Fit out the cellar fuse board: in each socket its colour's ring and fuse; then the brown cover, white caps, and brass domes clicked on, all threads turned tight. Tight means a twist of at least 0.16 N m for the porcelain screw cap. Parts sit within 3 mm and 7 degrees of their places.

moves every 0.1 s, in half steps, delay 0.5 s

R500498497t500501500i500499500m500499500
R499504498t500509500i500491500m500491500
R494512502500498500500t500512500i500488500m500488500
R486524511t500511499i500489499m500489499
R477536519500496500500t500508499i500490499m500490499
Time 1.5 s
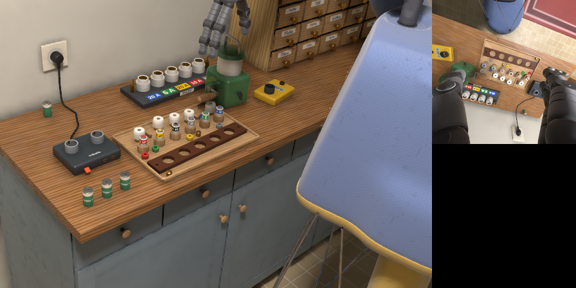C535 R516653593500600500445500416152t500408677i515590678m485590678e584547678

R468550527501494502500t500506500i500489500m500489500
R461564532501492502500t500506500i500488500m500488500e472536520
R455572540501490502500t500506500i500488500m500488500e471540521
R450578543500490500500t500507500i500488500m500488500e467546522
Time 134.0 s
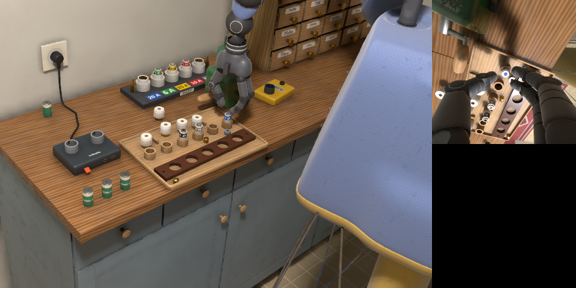C535 R525718618500600501585501448028t500474677i515525679m485524678e574584702

R500506497
R499514496
R499520496
R499522496
R500522497
R500516497
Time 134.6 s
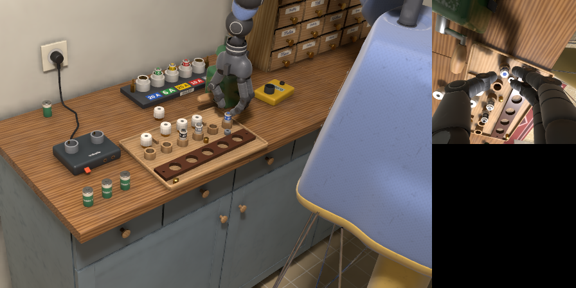C535 R525719618500600500586500448028t500474677i515525679m485524678e573585702

R500508497
R500504497
hold
hold
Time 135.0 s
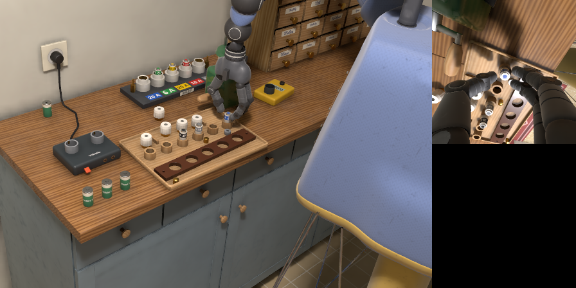C535 R524723618500600500586500449028t500474677i515525679m485524678e571587702

hold
Rt500505500i500494500m500494500
hold
Rt500505500i500494500m500494500
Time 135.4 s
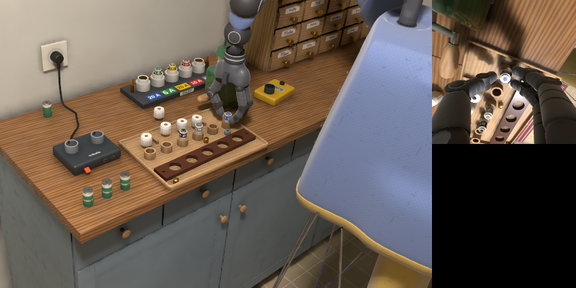C535 R524725618500600500586500448028t500474677i515525679m485524678e569590702

Rt500505500i500494499m500494499
Rt500505500i500494500m500494500
Rt500505500i500494500m500494500
Rt500502499i500499499m500499499
Rt500504498i500497498m500498498
Rt500507496i500495497m500496497
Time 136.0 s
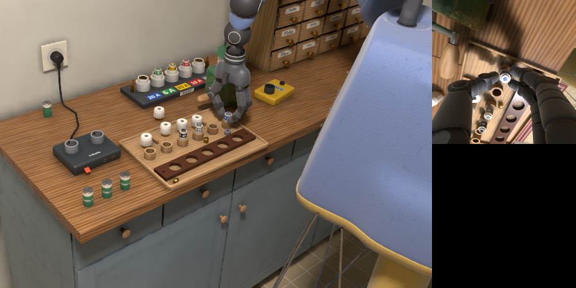C535 R524725618500600500586500448018t500479677i515520679m485519678e569590702

Rt500507497m500495498
R500490497
R500474497e515484503
R497448500e530464502
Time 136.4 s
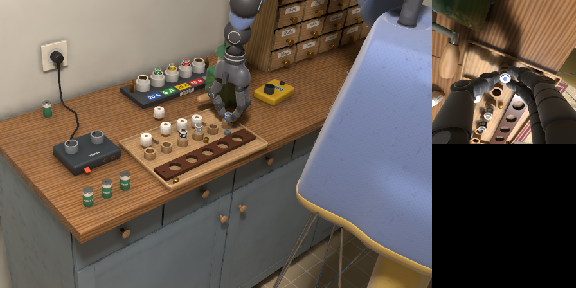C535 R524725618500600500586500448012t500481677i515516679m485515679e569590702

R491418502500498500500e546448499
R473408514500496500500e550448498
R446418529500494500500e537460498
R420444545500490500500e516482497
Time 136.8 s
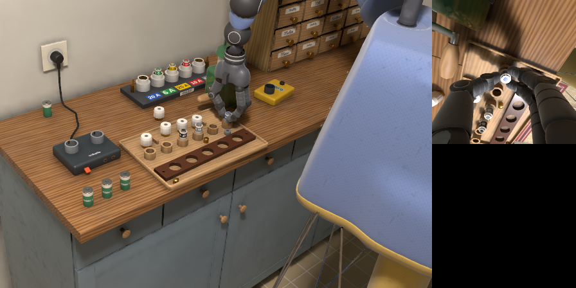C535 R524725618500600500586500448011t500483676i515516678m485516678e570589702

R398472558500488500500e495500497
R387492564500484500500e479510494
R386498565501480502500e468510490
R387496564503478503500e462510485
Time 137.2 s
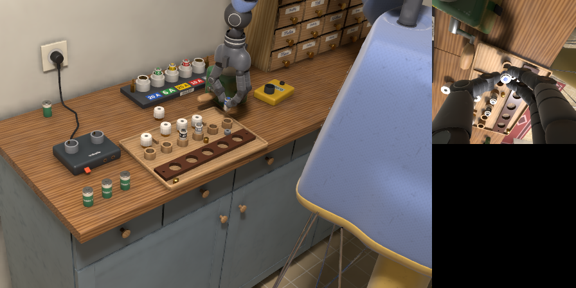C535 R522711619500600500586500450011t500483676i515516678m485516678e577580701

R388496566503476503500e458510480
R386498565501478502500e453510474
R384498567501480502500e446512469
R391498563503484503500e445512468
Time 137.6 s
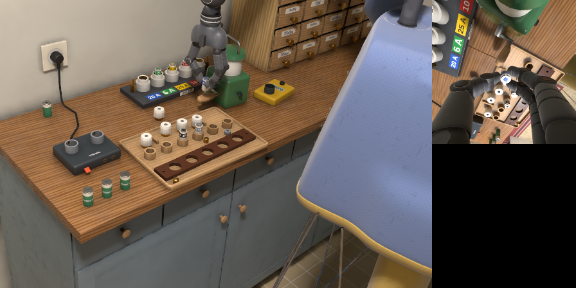C535 R499704633501600499591499459011t500483676i515516678m485516678e575578699

R404498556503488503500
R426504542503492503500
R453516525503494503500
R476524512
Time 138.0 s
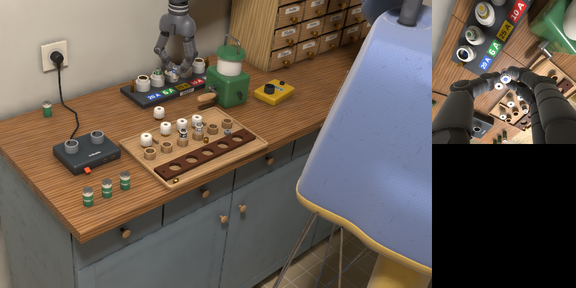C535 R475704647501600499597499474011t500483676i515516678m485516678e565579694

R491526502
R500522497
R502514496
hold
